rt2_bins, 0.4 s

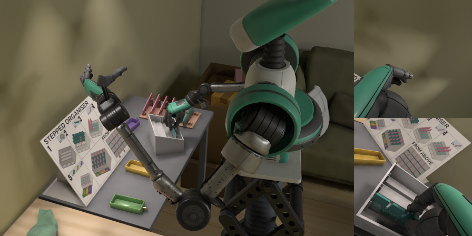R 387 -339 862, 19 8 -98, 90 38 21, 0, tips 15 38 124, 24 52 126, 6 53 125, -10 43 56, -22 41 51. L 500 75 1333, -4 -98 17, -99 7 13, 96, tips 15 12 123, 21 -106 124, 4 -106 125, -13 -107 122, -28 -104 102. Base. Camera 41 1158 1920, 18 -82 -55, -98 -22 1

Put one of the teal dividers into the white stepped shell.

0 128 128 120 128 128 128 255 128 128 128 128 128 128 128 128 128 128 128 128 128 128 128 128 128 128 128 128 128 0 128 128 128 128 128 128 128 128 128 128 128 128 128 128 128 128 128 128
